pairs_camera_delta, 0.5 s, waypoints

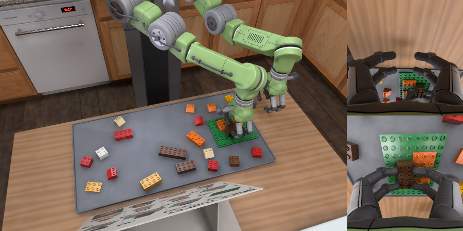R 227 50 975, 0 64 76, -29 -73 62, 26, tips 19 -20 130, 18 22 130, -18 21 130, -18 -20 130. L 360 -43 1022, 0 64 77, 28 74 -62, 34, tips 18 25 130, 18 -25 131, -18 -25 131, -18 25 131. Base. Camera 806, 0 -65 -76

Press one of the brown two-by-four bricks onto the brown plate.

R: position x=-1 y=+2 z=+2 rotation rx=+0.1 ry=-0.1 rz=+0.0 grip=+12 thumb thumb_x=+0 thumb_y=-8 thumb_z=+1 index index_x=+0 index_y=+7 index_z=+1 middle middle_x=+0 middle_y=+8 middle_z=+1 ring ring_x=+0 ring_y=-8 ring_z=+0 | L: position x=+0 y=+0 z=+0 grip=+1 thumb thumb_x=+0 thumb_y=+0 thumb_z=+0 index index_x=+0 index_y=+0 index_z=+0 middle middle_x=+0 middle_y=-1 middle_z=+0 ring ring_x=+0 ring_y=+0 ring_z=+0 | base forward=+0 left=+0 turn_left=+0.0
